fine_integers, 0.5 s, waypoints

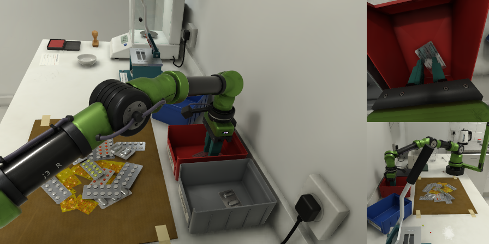R 595 -108 33, 0 0 -100, 69 73 0, 24. Camera 27 -295 539, 73 37 -58, 52 -84 12
59484,-10779,3344,-11561,-29163,-29,2371

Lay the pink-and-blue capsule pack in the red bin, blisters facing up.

57845,-9213,2774,-6077,-30831,-15,5971
